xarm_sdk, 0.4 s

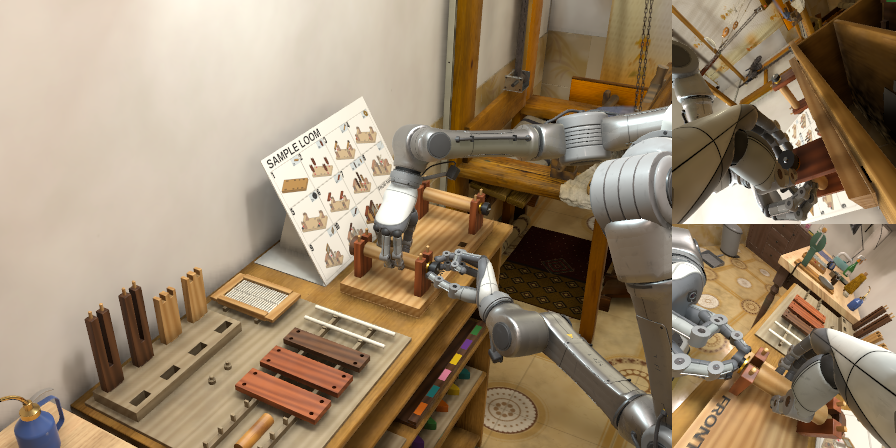R 553 237 846, 3 -9 -100, -39 92 -9, 26, tips 15 27 134, 26 69 135, 7 69 135, -11 46 60. L 479 203 840, 92 40 -1, -39 90 -20, 24, tips 15 -31 134, 26 -71 136, 7 -71 135, -11 -43 71. Base. Camera -424 1069 1678, 71 -49 -51, -58 -82 -2
right.set_servo_cartesian([553.3, 237.4, 846.0, -174.9, -0.6, -156.8])
right.set_gripper_position(213)
right.move_thumb(14.7, 26.8, 134.0)
right.move_index(26.2, 68.9, 135.4)
right.move_middle(7.0, 69.1, 135.0)
right.move_ring(-10.9, 46.4, 59.9)
left.set_servo_cartesian([478.8, 202.8, 840.1, -91.6, 78.7, -68.1])
left.set_gripper_position(198)
left.move_thumb(15.3, -30.7, 134.4)
left.move_index(26.3, -71.1, 135.6)
left.move_middle(6.6, -70.9, 135.1)
left.move_ring(-10.9, -43.5, 71.2)
base.move(0.0, 0.0, 0.0)

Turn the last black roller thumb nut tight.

right.set_servo_cartesian([553.3, 237.4, 846.2, -174.9, -0.5, -156.8])
right.set_gripper_position(93)
right.move_thumb(11.6, 48.7, 127.4)
right.move_index(24.5, 58.1, 132.2)
right.move_middle(5.9, 59.3, 131.1)
right.move_ring(-10.9, 45.9, 60.2)
left.set_servo_cartesian([479.4, 202.4, 840.2, 89.8, 86.2, -246.7])
left.set_gripper_position(59)
left.move_thumb(16.8, -43.8, 130.7)
left.move_index(25.0, -63.3, 133.3)
left.move_middle(6.6, -64.8, 133.0)
left.move_ring(-10.9, -43.5, 69.2)
base.move(0.1, 0.0, 0.0)
